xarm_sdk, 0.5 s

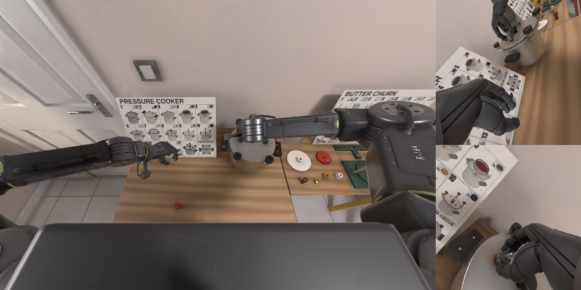R 480 -97 165, 0 -1 -100, 100 -2 0, 20, tips 13 23 104, 20 56 105, 6 55 105, -9 36 47, -18 35 43. L 376 187 153, 0 -1 -100, -71 71 0, 16, tips 13 -25 105, 20 -54 106, 6 -54 106, -8 -33 56, -18 -33 50. Base. Head 0 58. Camera 122 1 678, 53 0 -85, 0 -100 0
right.set_servo_cartesian([479.6, -96.9, 164.7, -179.8, 0.4, 88.7])
right.set_gripper_position(206)
right.move_thumb(12.9, 23.2, 104.3)
right.move_index(20.5, 55.8, 105.2)
right.move_middle(5.5, 54.8, 104.7)
right.move_ring(-8.8, 35.7, 47.3)
right.move_little(-18.4, 35.4, 43.1)
left.set_servo_cartesian([376.3, 187.3, 152.9, -179.8, -0.3, -135.0])
left.set_gripper_position(168)
left.move_thumb(12.6, -25.3, 104.7)
left.move_index(20.4, -53.8, 105.8)
left.move_middle(5.6, -53.8, 105.7)
left.move_ring(-8.3, -33.4, 55.6)
left.move_little(-17.9, -32.9, 50.0)
base.move(0.0, 0.0, 0.0)
head.move(-0.1, 58.0)

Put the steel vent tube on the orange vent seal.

right.set_servo_cartesian([478.3, -97.2, 163.7, -179.4, -0.1, 146.3])
right.set_gripper_position(300)
right.move_thumb(13.1, 19.6, 104.3)
right.move_index(20.4, 60.6, 105.1)
right.move_middle(5.6, 60.9, 104.7)
right.move_ring(-9.0, 36.0, 47.2)
right.move_little(-18.1, 35.4, 43.1)
left.set_servo_cartesian([376.2, 186.6, 153.1, -179.8, -0.3, -135.0])
left.set_gripper_position(171)
left.move_middle(5.6, -54.7, 105.5)
left.move_ring(-8.3, -33.3, 55.7)
left.move_little(-17.7, -32.9, 50.1)
base.move(0.0, 0.1, 0.0)
